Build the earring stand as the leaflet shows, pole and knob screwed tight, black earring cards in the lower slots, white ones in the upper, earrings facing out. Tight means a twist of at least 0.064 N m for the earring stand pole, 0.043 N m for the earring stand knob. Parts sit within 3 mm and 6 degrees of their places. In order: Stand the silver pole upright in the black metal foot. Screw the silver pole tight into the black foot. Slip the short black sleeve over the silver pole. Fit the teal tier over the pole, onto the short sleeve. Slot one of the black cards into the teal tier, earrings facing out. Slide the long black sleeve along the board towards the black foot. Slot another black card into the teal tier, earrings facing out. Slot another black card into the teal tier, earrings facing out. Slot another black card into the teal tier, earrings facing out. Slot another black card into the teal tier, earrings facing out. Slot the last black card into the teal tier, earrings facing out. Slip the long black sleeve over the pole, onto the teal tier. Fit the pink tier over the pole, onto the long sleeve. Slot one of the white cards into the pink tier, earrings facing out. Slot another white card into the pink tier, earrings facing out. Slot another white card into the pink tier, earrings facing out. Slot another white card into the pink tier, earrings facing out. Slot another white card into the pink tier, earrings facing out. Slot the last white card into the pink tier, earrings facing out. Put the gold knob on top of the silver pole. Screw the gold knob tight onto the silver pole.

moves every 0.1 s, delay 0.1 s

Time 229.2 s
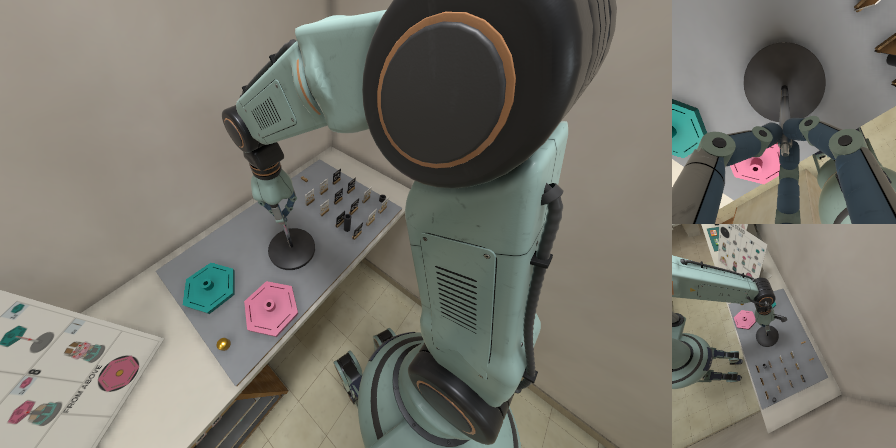C554 R466619339500600499588499452006t500490646i511500646m494510646e522517286

R500499500500502500500t501509495i484505494m506482493
Rt501511495i482505493m507480492
Rt501512493i480504491m509479490
Rt500510495i486499493m510486492
R500500500500499500500t500503498i495501498m503494498
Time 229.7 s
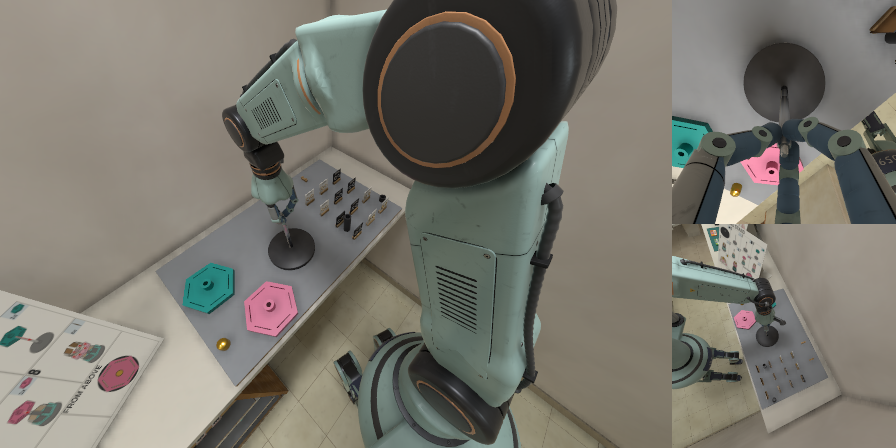C554 R466619340500600499586499448006t500490646i510501646m493510647e522517286

R500500500500498500500t500499500i501501500m499501500
Rt500496500i503502500m497501500
R501500500499497500500t500495500i504503500m495502500
R501501501494481502500t500491500i506508500m490501500
R500501502488464504500t500494500m492500500
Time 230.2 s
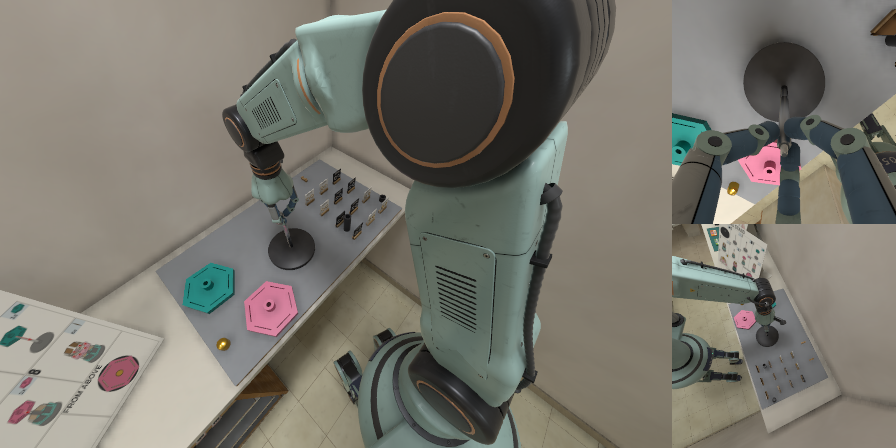C554 R466619340500600497589499455014t500485646i514502646m490512647e522518288

R499501503485457504500i503506501m494499500
R499502503484454502500m498498500
R498502502484454498500
R497501501484455495500
R497501501485454492500
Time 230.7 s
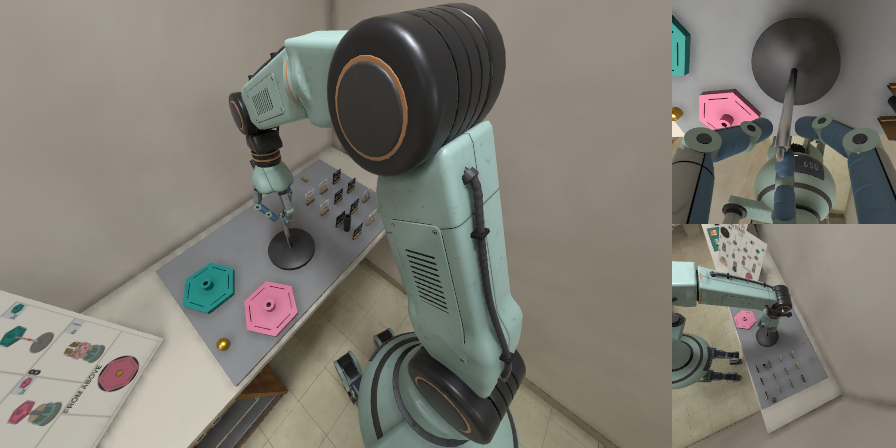C554 R466619340512595471593499536024t500480646i518509647m483510647e511528300

R497502500488459491500
R498501499493474494500
R499500499497491498500m499500500
hold
R500500500500500500500
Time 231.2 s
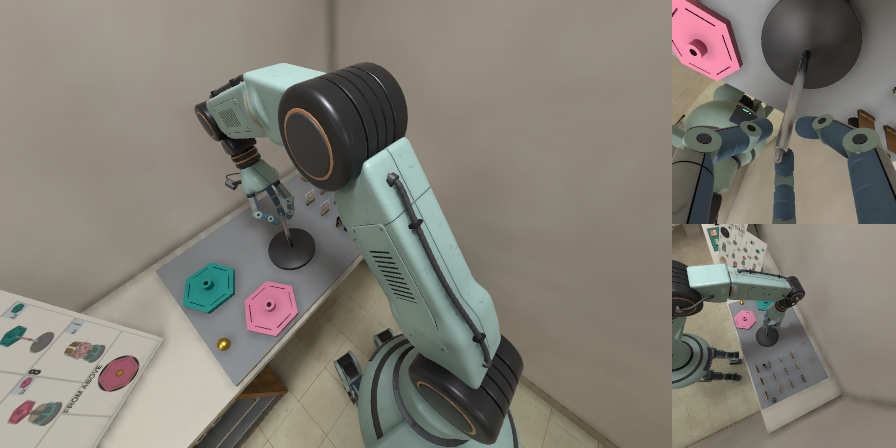C554 R466619340536588469565500576024t500480646i518509647m483510646e503536303

Rt500504500i495498500m504498500
R500500500500501500500
R500500500500502500500t500504500i495498500
Rt500504500i495497500m504497500
Rt500504500i495497500m504497500
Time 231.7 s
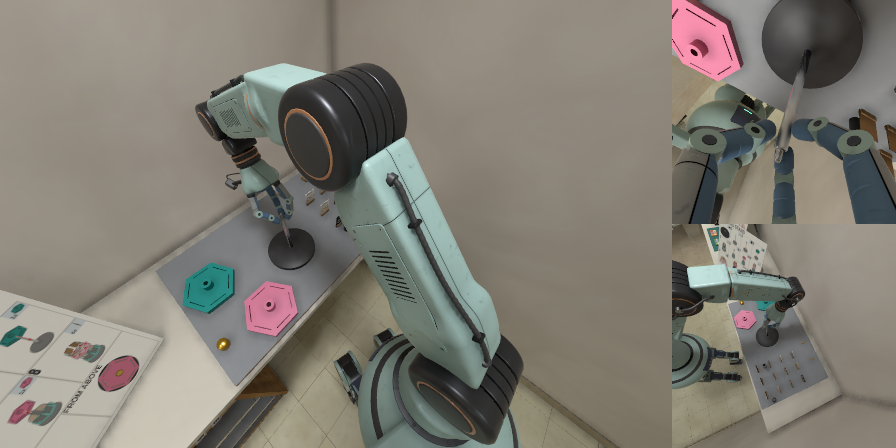C554 R465619340535588468566500575016t500484646i513508647m486508647e503536303

Rt500504500i495497500m504497500
Rt500505500i499500499m500500499
Rt500504498i493496496m507496496
R500501500500502500500t500511494i483490489m517491490
R501501501500512500500t500518488i474485481m526485482
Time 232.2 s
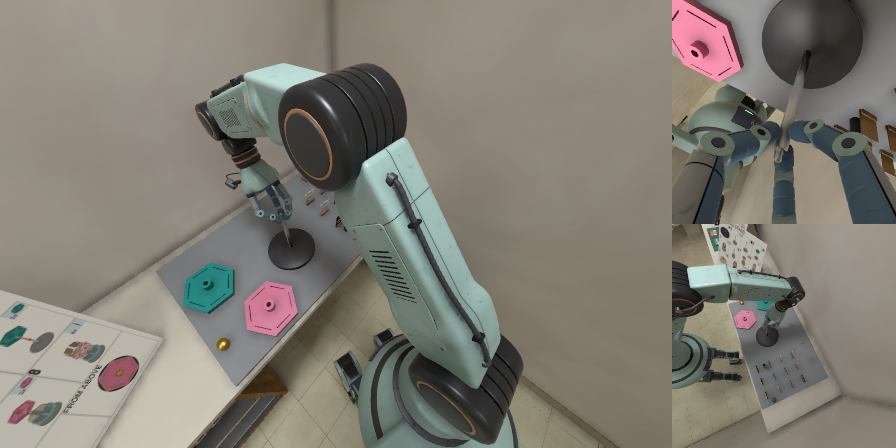C554 R465619340535588468567500574009t500488646i510506647m488507646e503536304

R502500501500522500500t500519488i473484480m527485481
R502500501500526500500t500513492i480489487m519488487
R501500501500525500500i480491488m517489489
R501500501500525500500m516488488
R502500501499525500500t500514492i479492487m516487488
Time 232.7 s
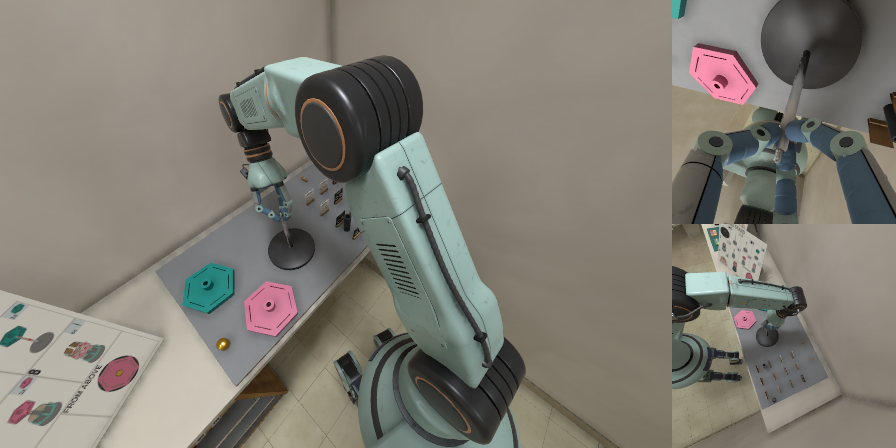C554 R466619340517588457593500537008t500488646i511503646m491508646e508534306

R502500501499525500500i478493487m516485488
R502500500500525500500t500515492i477493487m516484488
R501499500500525500500t500516491i477494486m516483487
R501500500499525500500t500517490i475495485m517482486
R501500499499525500500t500518489i473494483m517480484
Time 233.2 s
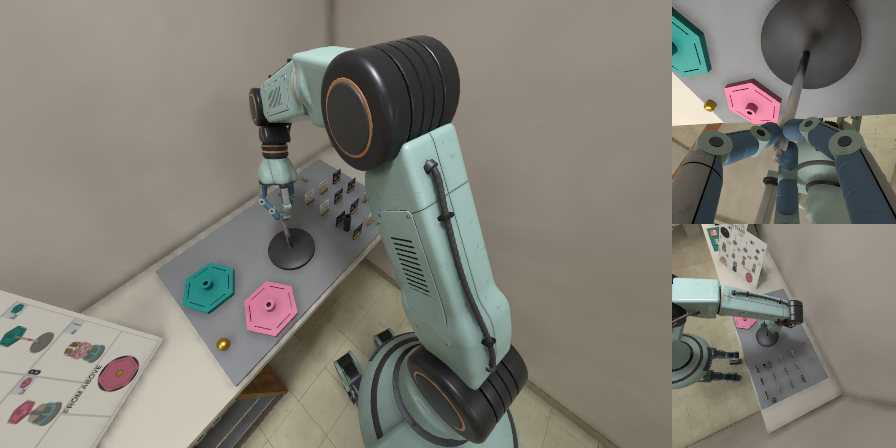C554 R466619340496588453599500490007t500489646i511501646m492509646e515530305

R501499499500525500500t500519488i471494481m519477482
R501499499500525500500i471495482m518476482
R501499498500525500500i472496482m517475482
R501499498500526500500m516474482
R500499497500523500500
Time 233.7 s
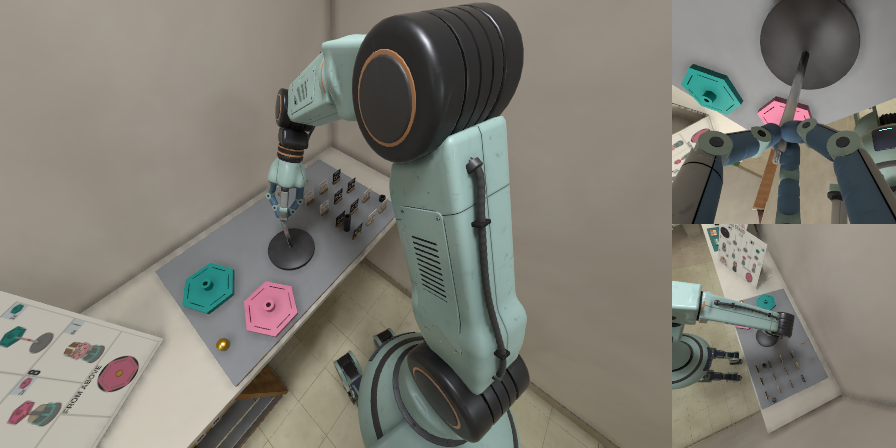C554 R467619340475588461584499445004t500490645i507501645m494510645e522523299

R498500498500514501500t501518489i475497485m515473482
R497500499499505501500
Rt501518489i478498487m515472482
R497500499500500500500
Rt501518489i481498489m515472481
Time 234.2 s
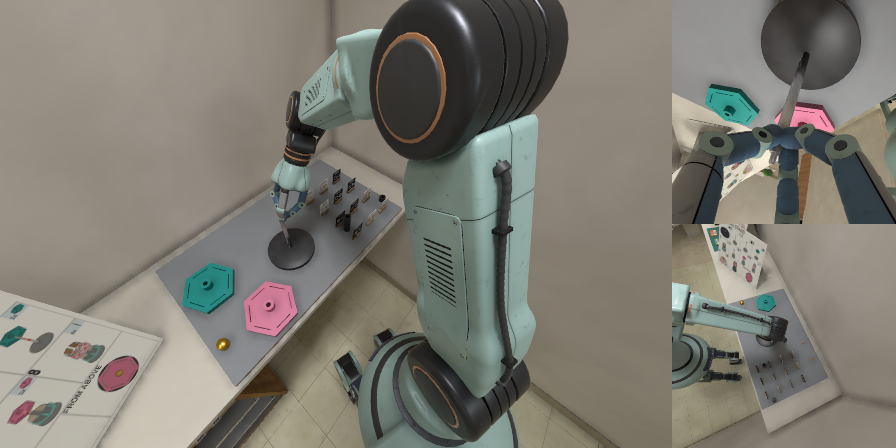C554 R467619340469588464575499434000t500491644i503502643m493509645e524522297

Rt501515491i486492489m515482487
Rt500505498i495497497m505494497
R497500499t500499500i501500500m499500500
Rt500497500i503501500m497501500
Rt500495500i504502500m495501500
Rt500491501i510506501m491501501
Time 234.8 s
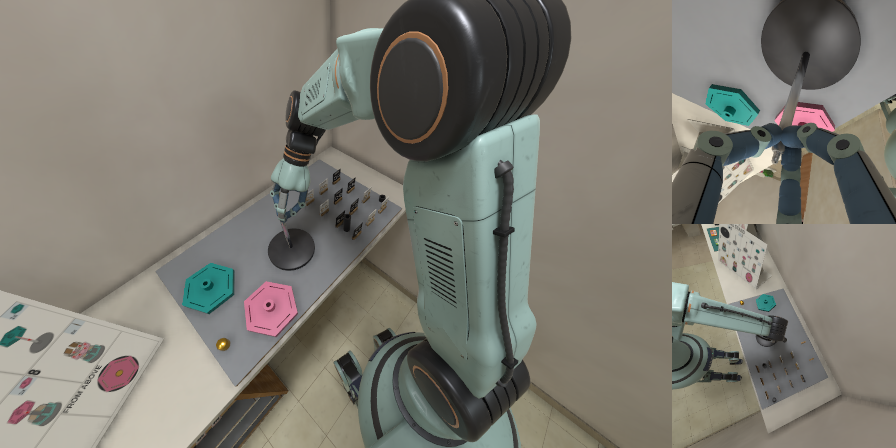C554 R467619340469588464575499434007t500488645i507504644m493513645e524521297

R498499499i511507502m489498501
R499494499i512508503m490499501
R500487500t500499501i506504502m495497501
R501480500t500500501i501501501m499499501
R500477500i498499500m501499500
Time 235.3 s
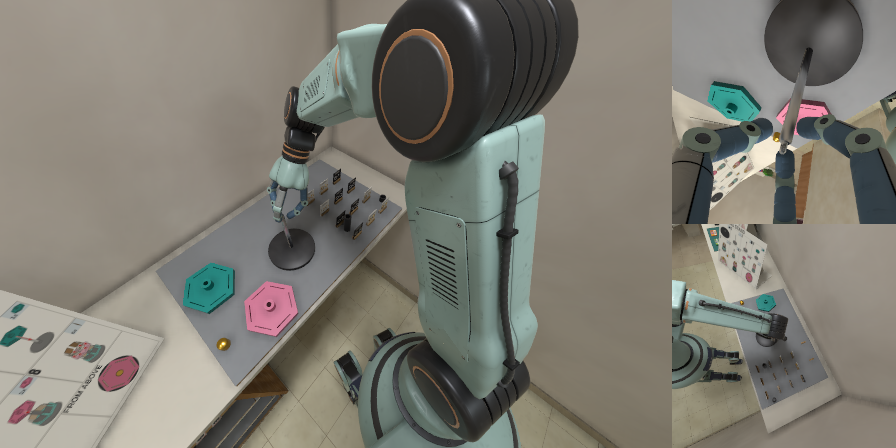C554 R466615340469588464576500434027t500480646i520511647m481511647e526520295

R500481500
R500488500
R500494500
hold
hold
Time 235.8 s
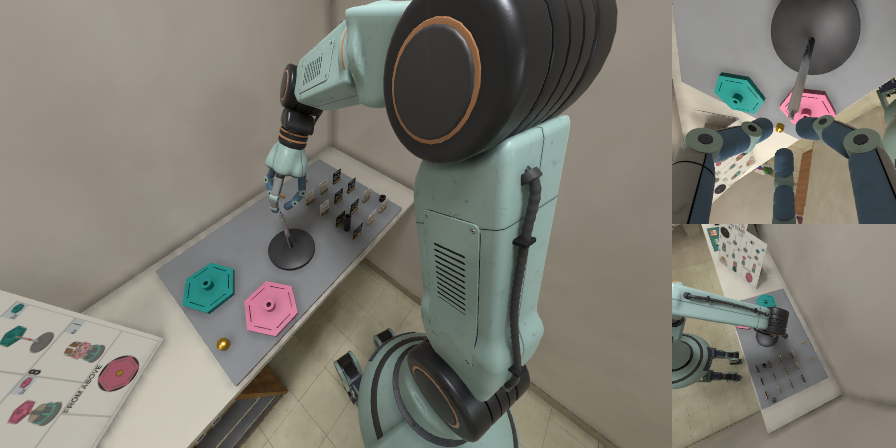C554 R466607340469588464576500435024t500480647i518510646m482510647e527519293

hold
R500508500
R500516500
R500520500
R500520500
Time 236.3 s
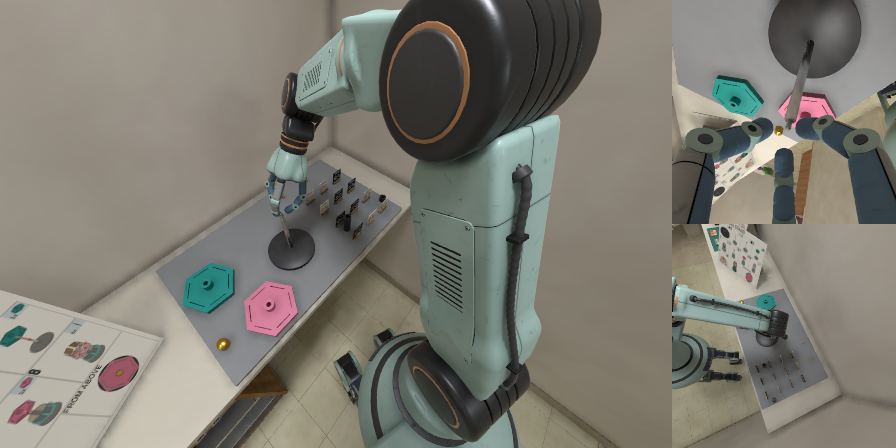C554 R466613340469588464576499435024t500480647i517510646m482510647e526520295

R500518499
R500514499
R500507500
hold
R500500500
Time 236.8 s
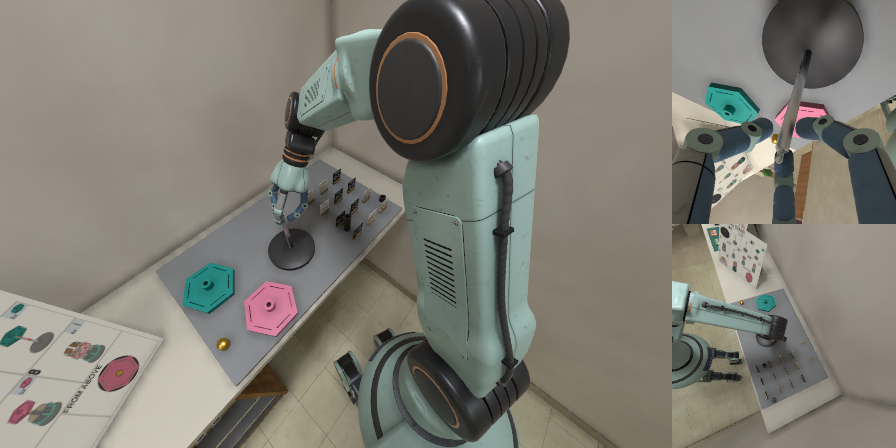C554 R466619340469588464576500435024t500480647i517510646m482510647e524521297

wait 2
R500500500500499500500
R500500500501498501500
hold
R500500500500497500500
R499500501499483499500
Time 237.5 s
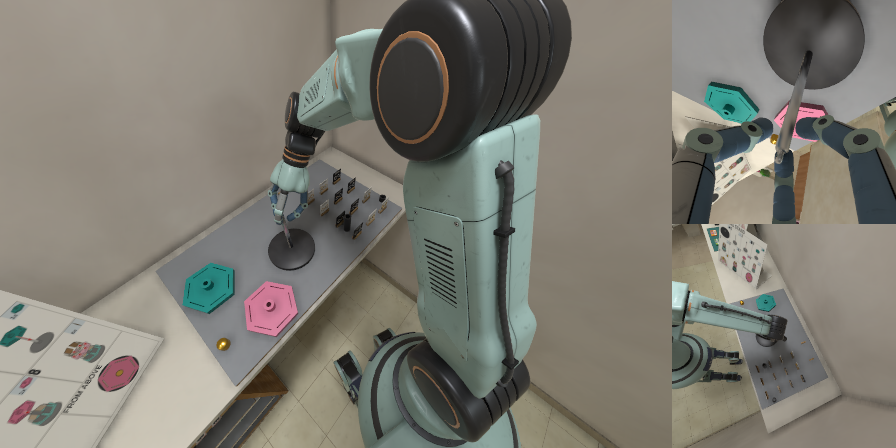C554 R466619340470588464578501437024t500480647i517510646m482510647e524522297

R498501502499467499500
R497501502500460500500
R497500500500459500500
R497500499500460500500
R497501500500460500500
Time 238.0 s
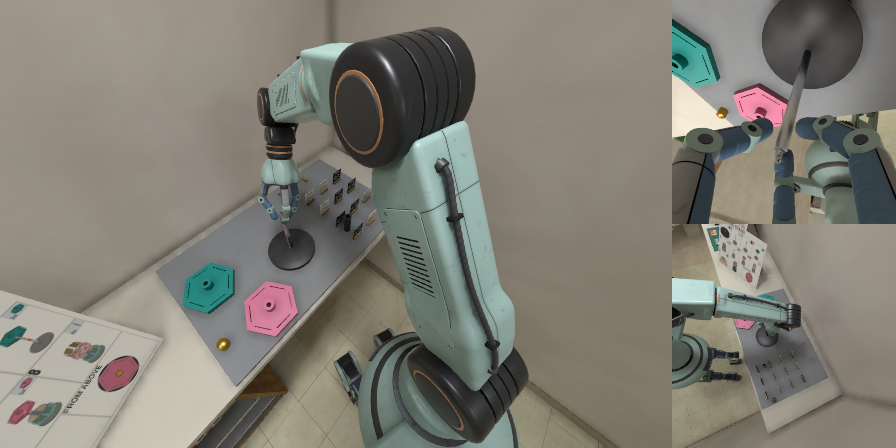C554 R466619340501588453600500503024t500480647i517510646m482510647e513531305

R497501500500460499500
R497500499500459499500
R497500498500459500500
R498500497500463500500
R499500498500477500500
